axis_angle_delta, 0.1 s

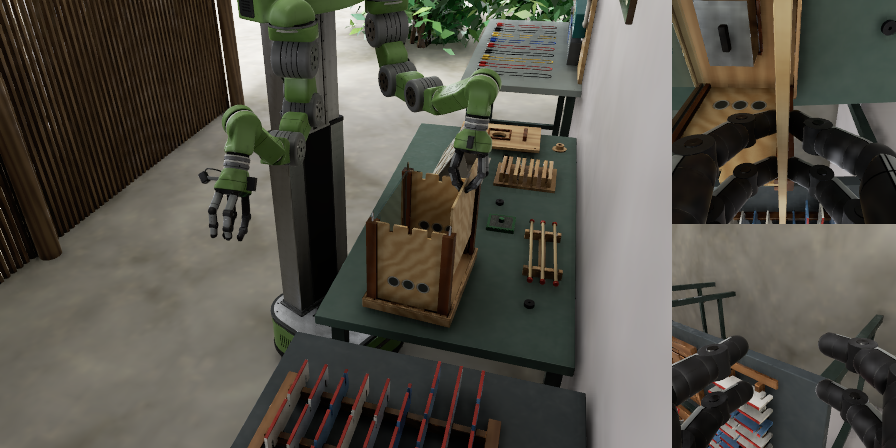R 330 -666 353, 27 -51 -82, -39 72 -57, 46, tips 18 -31 147, 18 31 147, -18 31 147, -18 -31 147. L 605 -108 337, 9 -31 -94, 94 34 -2, 0, tips 18 7 146, 18 -8 146, -18 -8 146, -18 7 145. Base. Camera 1314 -1287 1085, -60 59 -54, 72 69 -4

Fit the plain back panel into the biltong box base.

right position: 0.0 0.0 0.0; rotation: -1.00 0.00 -0.04 0.1; gripper: 4.6; thumb: 0.0 0.0 0.0; index: 0.0 0.0 0.0; middle: 0.0 0.0 0.0; ring: 0.0 0.0 0.0
left position: -0.1 0.1 -3.9; rotation: -0.38 -0.52 0.77 0.1; thumb: 0.0 -2.9 -1.9; index: 0.0 4.2 -3.3; middle: 0.0 4.3 -3.3; ring: 0.0 -4.0 -3.2
base: 0.0 0.0 0.0
